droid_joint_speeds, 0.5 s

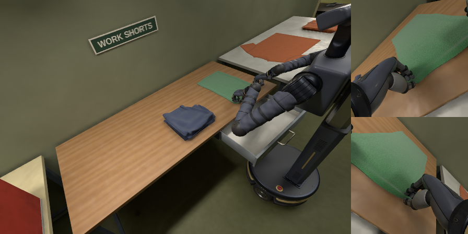R joints 43 49 -71 130 17 -79 71, 446 -139 147, 8 1 -100, 99 11 8, 5, tips 15 33 125, 22 52 126, 4 54 126, -13 52 122, -28 55 109. L joints 30 36 -59 129 9 -88 61, 443 96 147, 8 -1 -100, -99 10 -8, 6, tips 15 -32 125, 21 -53 126, 4 -55 126, -13 -57 121, -27 -58 109. Torso joints 655. Base. Camera -119 998 1013, 63 -35 -69, -61 -78 -16

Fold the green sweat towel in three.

[0.00, 0.00, 0.00, 0.00, -0.02, 0.00, 0.00, 0.99, 0.009, 0.064, -0.033, -0.006, -0.034, -0.018, 0.002, -0.020, -0.010, 0.000, -0.006, 0.000, 0.000, -0.007, 0.000, -0.01, 0.01, 0.00, 0.00, -0.02, 0.04, 0.01, 1.00, 0.000, -0.014, 0.000, 0.000, 0.004, -0.001, 0.000, 0.002, -0.001, 0.000, 0.016, 0.000, 0.000, 0.015, 0.000, 0.000, 0.000, 0.000, 0.000]
